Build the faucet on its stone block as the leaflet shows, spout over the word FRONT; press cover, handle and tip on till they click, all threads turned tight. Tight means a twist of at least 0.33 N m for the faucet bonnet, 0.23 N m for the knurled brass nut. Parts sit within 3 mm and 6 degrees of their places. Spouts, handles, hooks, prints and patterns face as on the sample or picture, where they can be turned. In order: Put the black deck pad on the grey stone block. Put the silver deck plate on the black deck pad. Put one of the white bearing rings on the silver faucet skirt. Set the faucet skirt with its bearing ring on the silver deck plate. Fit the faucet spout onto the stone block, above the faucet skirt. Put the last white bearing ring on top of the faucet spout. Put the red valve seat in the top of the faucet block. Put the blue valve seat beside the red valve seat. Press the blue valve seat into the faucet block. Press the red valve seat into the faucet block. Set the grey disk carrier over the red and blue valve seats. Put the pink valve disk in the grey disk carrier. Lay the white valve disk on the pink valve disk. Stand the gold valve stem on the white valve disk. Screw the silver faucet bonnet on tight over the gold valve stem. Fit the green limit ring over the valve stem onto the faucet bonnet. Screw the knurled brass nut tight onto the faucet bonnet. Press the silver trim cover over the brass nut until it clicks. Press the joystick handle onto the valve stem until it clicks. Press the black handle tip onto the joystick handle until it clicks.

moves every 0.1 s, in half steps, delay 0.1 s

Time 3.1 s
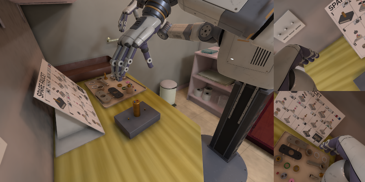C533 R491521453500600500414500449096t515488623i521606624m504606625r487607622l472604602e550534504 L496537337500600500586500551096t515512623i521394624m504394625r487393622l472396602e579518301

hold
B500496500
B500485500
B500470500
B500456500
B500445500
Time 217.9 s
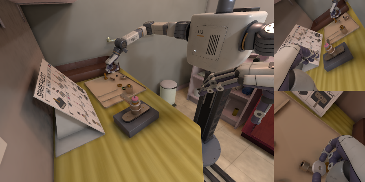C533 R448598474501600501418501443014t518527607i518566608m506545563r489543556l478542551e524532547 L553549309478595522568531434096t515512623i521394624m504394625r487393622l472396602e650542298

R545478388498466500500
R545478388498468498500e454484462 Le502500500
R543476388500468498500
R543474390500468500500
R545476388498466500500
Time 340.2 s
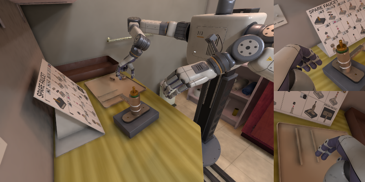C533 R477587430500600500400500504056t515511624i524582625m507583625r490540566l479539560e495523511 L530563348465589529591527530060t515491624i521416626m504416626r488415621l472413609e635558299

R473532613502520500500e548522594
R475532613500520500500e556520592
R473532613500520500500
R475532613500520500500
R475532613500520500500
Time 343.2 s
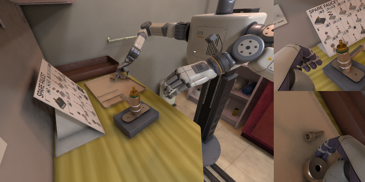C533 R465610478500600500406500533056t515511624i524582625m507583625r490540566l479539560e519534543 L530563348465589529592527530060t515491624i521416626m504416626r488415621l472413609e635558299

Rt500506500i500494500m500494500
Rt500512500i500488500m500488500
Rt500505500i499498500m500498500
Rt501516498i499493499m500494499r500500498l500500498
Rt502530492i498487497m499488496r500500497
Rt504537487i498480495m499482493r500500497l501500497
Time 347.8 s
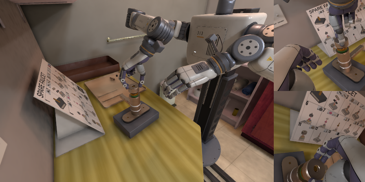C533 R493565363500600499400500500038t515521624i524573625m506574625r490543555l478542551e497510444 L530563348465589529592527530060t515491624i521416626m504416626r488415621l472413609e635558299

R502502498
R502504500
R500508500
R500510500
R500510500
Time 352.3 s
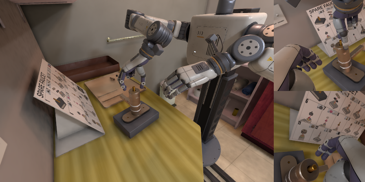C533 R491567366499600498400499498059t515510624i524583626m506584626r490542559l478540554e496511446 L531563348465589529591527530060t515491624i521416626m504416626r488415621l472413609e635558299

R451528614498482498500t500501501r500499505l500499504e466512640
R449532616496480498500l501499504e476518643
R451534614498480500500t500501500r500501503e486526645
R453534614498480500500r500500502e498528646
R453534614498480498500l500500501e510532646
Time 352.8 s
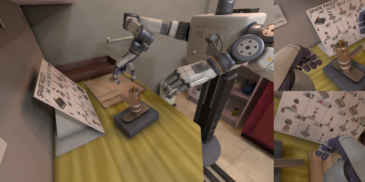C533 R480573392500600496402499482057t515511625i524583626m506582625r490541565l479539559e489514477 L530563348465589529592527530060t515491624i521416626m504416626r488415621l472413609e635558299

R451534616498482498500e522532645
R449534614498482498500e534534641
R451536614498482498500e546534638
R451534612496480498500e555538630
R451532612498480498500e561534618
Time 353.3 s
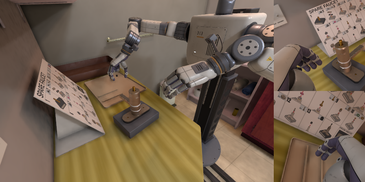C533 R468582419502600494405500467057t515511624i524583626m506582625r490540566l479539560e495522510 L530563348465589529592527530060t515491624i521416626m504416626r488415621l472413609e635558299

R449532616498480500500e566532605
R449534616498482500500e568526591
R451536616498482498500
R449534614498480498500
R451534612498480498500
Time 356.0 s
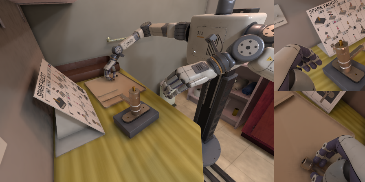C533 R442611477507599491422500438019t515531623i523564624m506565625r490540565l478539559e519534542 L530563348465589529592527530060t515491624i521416626m504416626r488415621l472413609e635558299

hold
hold
Rt500505500i500494500m500495500
hold
Rt500505500i500494500m500495500
Rt500504500i500494500m500495500
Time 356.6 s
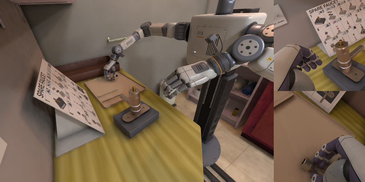C533 R442611477507599491422500438015t515532624i524562626m506561625r490540566l478539560e519534542 L530563348465589529592527530060t515491624i521416626m504416626r488415621l472413609e635558299

Rt500504500i500494500m500495500
Rt500502500i500493499m500495500
Rt500505499i499497499m500498499
Rt501514495i499495497m500495497r500500498l501500498
Rt503522492i498492496m500492495r500500497
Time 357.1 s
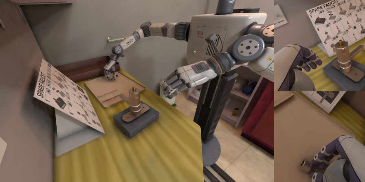C533 R442611477507599491422500438009t515533625i524557626m506557626r490540566l478539560e519534542 L530563348465589529591527530060t515491624i521416626m504416626r488415621l472413609e635558299

Rt503522491i498490496m500491495r500500497l501500497
Ri498488496m499490495r500500497
Rt502520492r500500497l501500498
Rr500500497l500500498
Rr500500497l500500498
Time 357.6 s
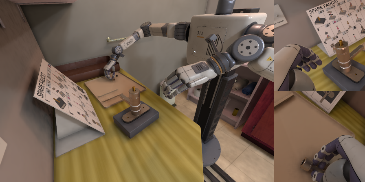C533 R442611477507599491422500438007t515535624i525557626m506558625r490540561l479539556e519534542 L530563348465589529592527530060t515491624i521416626m504416626r488415621l472413609e635558299

hold
R502496500r500501497l500501498
R502478496502500502500
R505458488504498504500
R518444461512488511500t503520492r499501499l500501498
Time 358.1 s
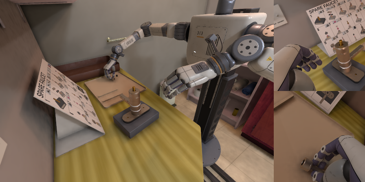C533 R442608477506599492422500437007t515535624i525557626m506558625r490541557l479541553e519534543 L530563348465589529592527530060t515491624i521416626m504416626r488415621l472413609e635558299

R533444435519480519500
R542446410523474525500
R544452406523474525500r500501499e477486481
R544456404523474527500e469482473 Le504494500
R544456406521474529500e467482467
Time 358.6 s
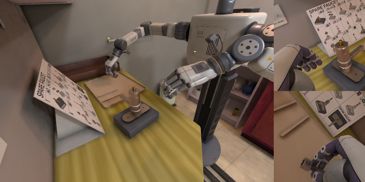C533 R450596461490599507434499425007t515535624i525557626m506558625r490542556l478541551e518533542 L530563348465589529592527530060t515491624i521416626m504416626r488415621l472413609e635558299

R546458408519474529500e462486464
R546458408517474529500e458486456
R546458408517476531500e454484448
R546460408515476531500e451480440
R548460408513476533500e451478434
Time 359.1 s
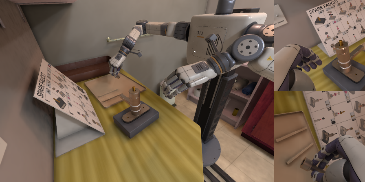C533 R460586439463591518451497413007t515535624i525557626m506558625r490542556l478541551e508529532 L530563348465589529591527530060t515491624i521416626m504416626r488415621l472413609e635558299

R548460408513474533500
R548460408513476533500
R546460410511476536500
R546460408509476536500e458478408
R546460410507476536500e464476403
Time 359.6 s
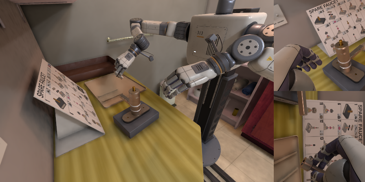C533 R470576417436575517470496405007t515535624i525557626m506558625r490542556l478541551e497524515 L530563348465589529592527530060t515491624i521416626m504416626r488415621l472413609e635558299

R544460410507478536500e468476399
R546462412506478538500e474480397
R546462412504478540500
R544462412502478538500
R544462412502478538500
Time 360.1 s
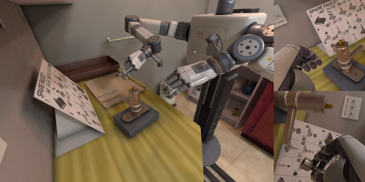C533 R480565393413548504492494400007t515535624i525557626m506558625r490542556l478541551e489518487 L530563348465589529592527530060t515491624i521416626m504416626r488415621l472413609e635558299

R544462412502480540500e498484396
R544464412500480540500t504520492i497488495r500501500e506482396
R542464410498482540500e510484398
R542466410496482540500e518490397
R541476416496484538500
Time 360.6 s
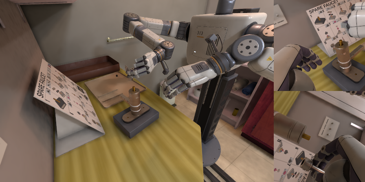C533 R489556374403521491508494400007t516535624i524556626m506557625r490543556l478541551e489515467 L530563348465589529592527530060t515491624i521416626m504416626r488415621l472413609e635558299

R531504437495488532500
R518530463497492522500
R505530486499496512500
hold
R500502502
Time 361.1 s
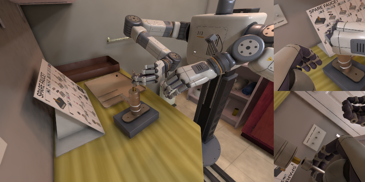C533 R495557362401501484516494402007t516535624i524556626m506557625r490543556l478541551e492519451 L530563348465589529592527530060t515491624i521416626m504416626r488415621l472413609e635558299

hold
hold
R498500500502500500500
R496500502504500500500
R496500502506500500500
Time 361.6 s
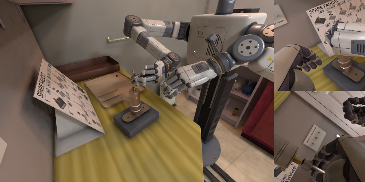C533 R495557362401501483517495402007t516535624i524556626m506557625r490543556l478541551e492519451 L530563348465589529592527530060t515491624i521416626m504416626r488415621l472413609e635558299

R498504502
R498506500
R498508500
R500510500
R500510500
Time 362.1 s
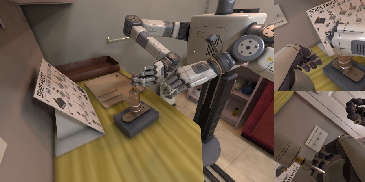C533 R494558363401501483517497401007t516535624i524556626m506557625r490543556l478541551e492519452 L530563348465589529592527530060t515491624i521416626m504416626r488415621l472413609e635558299

R500510500e504502492
R500510500
R502510500
R502510500
R500508500
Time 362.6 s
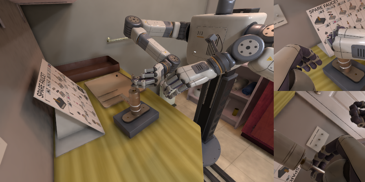C533 R494561363401501483517497401007t516535624i524556626m506557625r490543556l478541551e492520451 L530563348465589529592527530060t515491624i521416626m504416626r488415621l472413609e635558299

hold
hold
R500506500t504525490i496486494m500488494
R500508500t506536481i495480490m499482490
R500510500t506538480i495479490
R500514500t507539479i496479490
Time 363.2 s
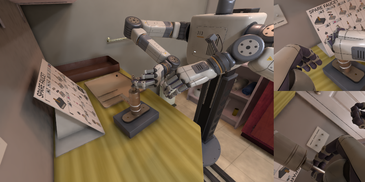C533 R494562363401501483517497401006t515535624i523556625m507557625r490543556l478541551e492521450 L531563348465589529591527530060t515491624i521416626m504416626r488415621l472413609e635558299

R500518500i494479490
R498520502
hold
hold
R498528502
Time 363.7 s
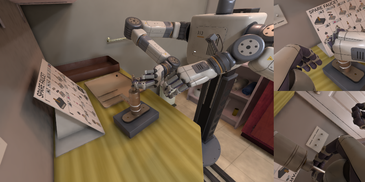C533 R494562362401500483517496401006t514535624i523556625m509557625r490543556l478541551e492522450 L531563348464589529591527530060t515491624i521416626m504416626r488415621l472413609e635558299

R498538502
R498538502t507539479i496480490m496482490
hold
R496534504
hold
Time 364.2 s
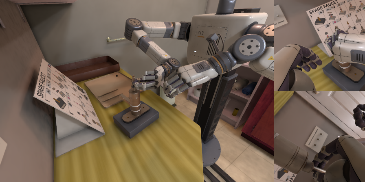C533 R495563362401498483517495402006t511536623i524555625m507557625r490543556l478541551e492523449 L531563349464589529591527530060t515491624i521416626m504416626r488415621l472413609e635558299

hold
R496540504
R496546504 L494502498
R496548504e502514492
R496546506508502494500
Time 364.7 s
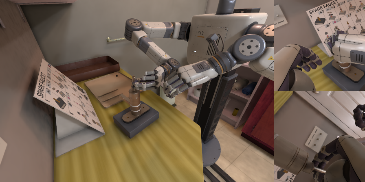C533 R495563362401498483517494402006t510535623i524555625m507557625r490543556l478541551e492524449 L531563349464589529591527530060t515491624i521416626m504416626r488415621l472413609e635558299

hold
hold
hold
R496536506
R496528506
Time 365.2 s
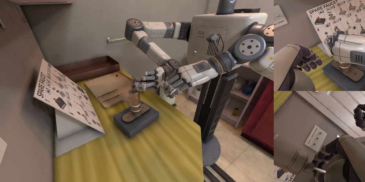C533 R495563362401497484516493402006t510536623i524555625m507557625r490543556l478541551e492524449 L531563349464589529591527530060t515491624i521416626m504416626r488415621l472413609e635558299

R496520504
R496512504
R496506506
R496500506
R496500506
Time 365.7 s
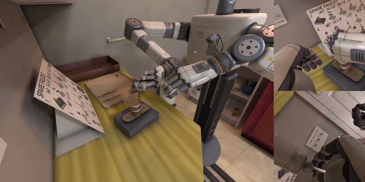C533 R495563362401500484516495401006t512536623i525555625m507558625r490543556l478541551e492522450 L531563348464589529591527530060t515491624i521416626m504416626r488415621l472413609e635558299

hold
hold
R498502504
hold
R500500502500500500500
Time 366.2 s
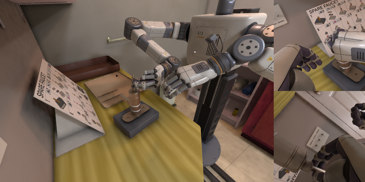C533 R494562362401501484516496401006t513536624i525555625m507557625r490543556l478541551e492522450 L531563348465589529591527530060t515491624i521416626m504416626r488415621l472413609e635558299

hold
hold
hold
R500500502500500500500t506538479
hold
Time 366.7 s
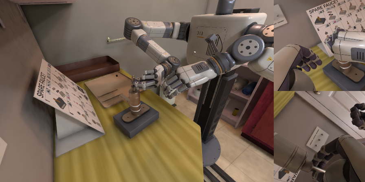C533 R494562362401501483517496401006t512536624i525555625m507558625r490543556l478541551e492522450 L530563348465589529592527530060t515491624i521416626m504416626r488415621l472413609e635558299

R500500502
hold
Rt504528487i495486494m498486493
Rt501509497i499496498m499496498
Rt500499500i501501500m500501500
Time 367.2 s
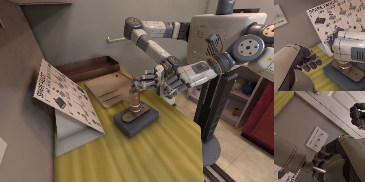C533 R494562362401501483517496401006t512536623i524555625m507558625r490543556l478541551e492522450 L530563348465589529592527530060t515491624i521416626m504416626r488415621l472413609e635558299

Rt501497500i501503500m501503500
Rt500495500i501506500m500505500
Rt501491500i500512500m500510500r500500503l501498503
Rt502493501i499511500m499507500r500499504l500498505
Rt502497501i498505500m499503500r500498507l500499504
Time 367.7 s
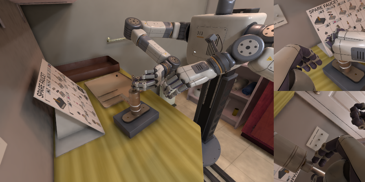C533 R494562362401501483517496401024t513527624i526565625m507567625r490543558l479540553e492522450 L530563348465589529592527530060t515491624i521416626m504416626r488415621l472413609e635558299

Rl500500502
R498502502502500500500r500500503l501500502
Ri500499500r500500502
R498500502l500500502
R500498500502502496500l500500502
